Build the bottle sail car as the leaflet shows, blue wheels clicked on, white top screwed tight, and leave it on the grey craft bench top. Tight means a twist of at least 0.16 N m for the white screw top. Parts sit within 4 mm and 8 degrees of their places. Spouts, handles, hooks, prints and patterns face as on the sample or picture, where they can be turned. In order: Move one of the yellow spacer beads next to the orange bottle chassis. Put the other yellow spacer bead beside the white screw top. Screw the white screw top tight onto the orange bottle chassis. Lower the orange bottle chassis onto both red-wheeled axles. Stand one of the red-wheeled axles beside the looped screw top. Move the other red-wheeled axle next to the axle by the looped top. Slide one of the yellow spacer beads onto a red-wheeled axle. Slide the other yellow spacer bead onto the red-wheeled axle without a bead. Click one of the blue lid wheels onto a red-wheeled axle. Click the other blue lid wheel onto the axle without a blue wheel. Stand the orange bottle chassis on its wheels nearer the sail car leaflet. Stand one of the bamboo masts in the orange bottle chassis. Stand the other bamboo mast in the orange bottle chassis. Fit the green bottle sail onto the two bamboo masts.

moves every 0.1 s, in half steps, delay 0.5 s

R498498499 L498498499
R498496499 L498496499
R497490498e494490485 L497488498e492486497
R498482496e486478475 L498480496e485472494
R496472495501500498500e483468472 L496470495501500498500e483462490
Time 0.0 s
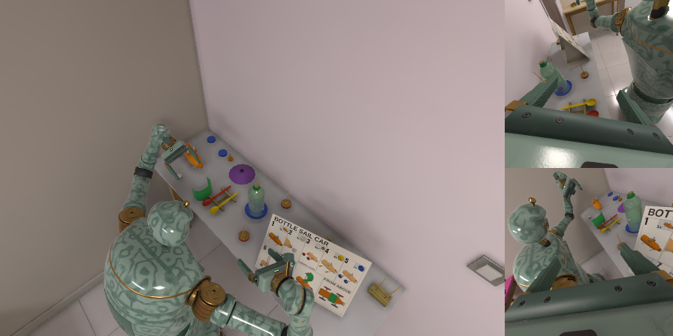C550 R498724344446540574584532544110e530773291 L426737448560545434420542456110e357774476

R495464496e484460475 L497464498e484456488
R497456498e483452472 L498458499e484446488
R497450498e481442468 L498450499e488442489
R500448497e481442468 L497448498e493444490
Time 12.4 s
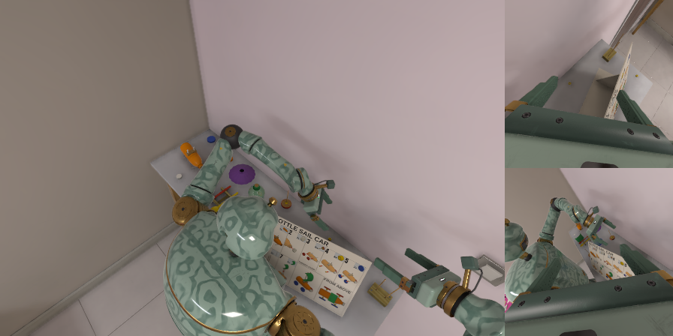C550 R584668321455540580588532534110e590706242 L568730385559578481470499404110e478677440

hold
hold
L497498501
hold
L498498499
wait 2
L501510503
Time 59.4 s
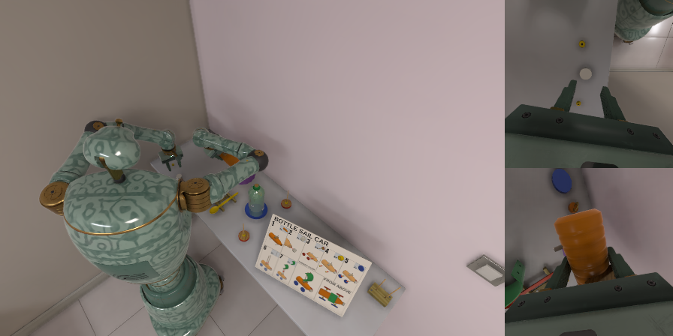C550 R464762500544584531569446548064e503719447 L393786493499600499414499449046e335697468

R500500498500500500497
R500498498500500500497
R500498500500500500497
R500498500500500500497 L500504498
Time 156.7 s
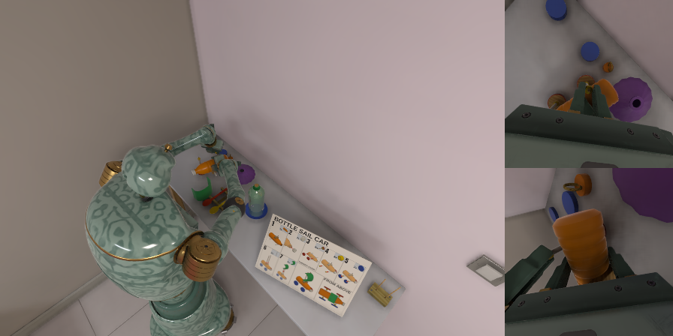C550 R445791508458562566527578444064e478741402 L448778518511593535595500470014e375750480

hold
hold
hold
hold
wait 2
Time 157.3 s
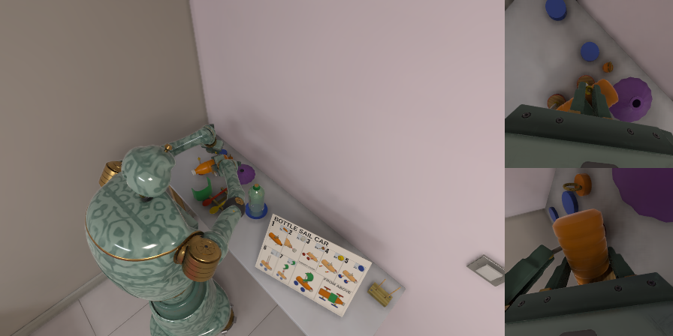C550 R445791508458562566527578444064e478741402 L448778517511593535595500470017e375750480

L500492500
L500482500
L498472503
L496466512503498500500
L490472530507496498500
L480486550510494497515
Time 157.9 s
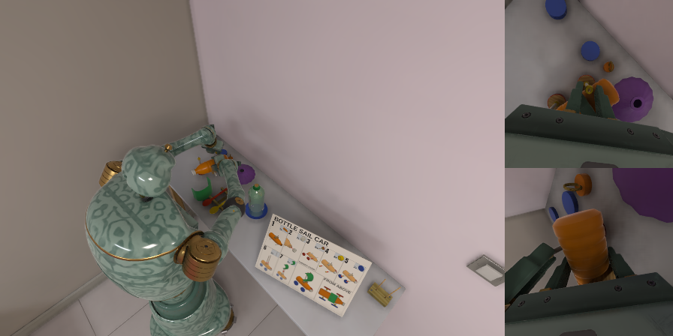C550 R445791508458562566527578444064e478741402 L448779517511593535595500470023e375750480

L471508576514492498500
L464530593518490496529
L461546603521488496500
L460552605521488496510
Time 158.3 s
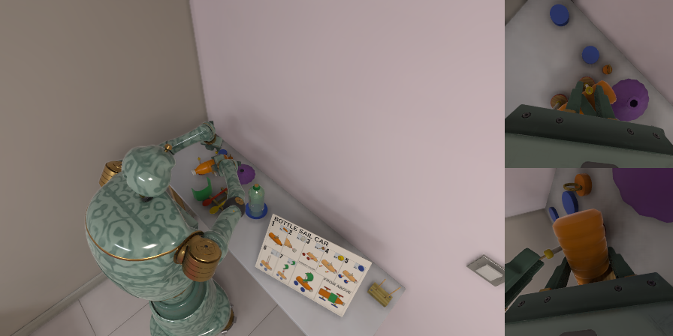C550 R445791508458562566527578444064e478741402 L447773519511593536596500471023e376748481

L463556600521488496500
L466558592518490496500
L474556578515492496500
L483548560511496498500
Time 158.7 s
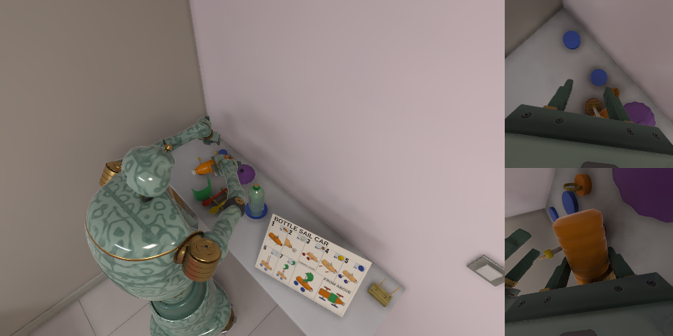C550 R445791508458562566527578444064e478741402 L441776536510588546597501477058e372747482

L493534537507498498500
L498520519
L500510507503500500500
hold
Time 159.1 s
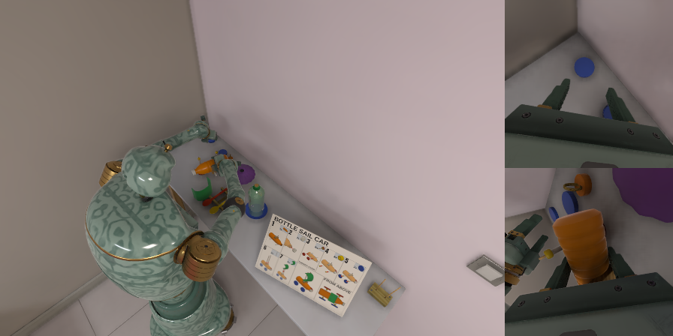C550 R445791508458562566527578444064e478741402 L433788557508581558599500486068e370747482

L501500498
hold
hold
hold
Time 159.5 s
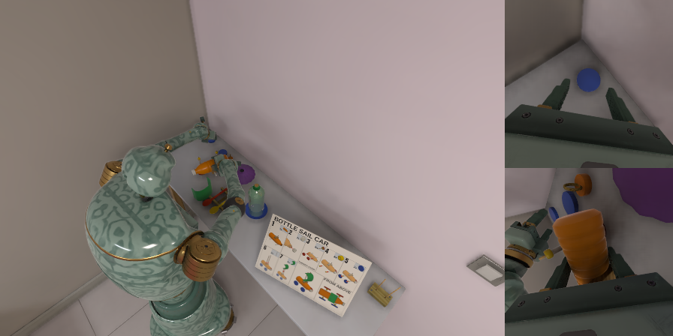C550 R445791508458562566528578444064e478741402 L432795564508579561599500487068e374746482

L499504504
L500512510
L501522518
L504528525
L504526525
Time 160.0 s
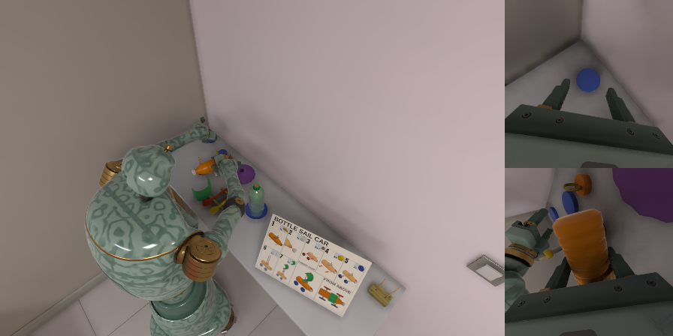C550 R445791508458562566527578444064e478741402 L432795564508579561599500487068e374747482

L503524520500500500500
L500516513
L501508506
L499502502
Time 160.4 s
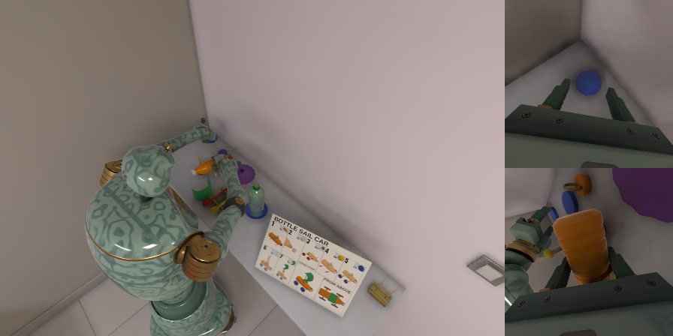C550 R445791508458562566527578444064e478741402 L432799567508579561599500487068e377746482

L500500500
hold
L500500500500500500482
hold
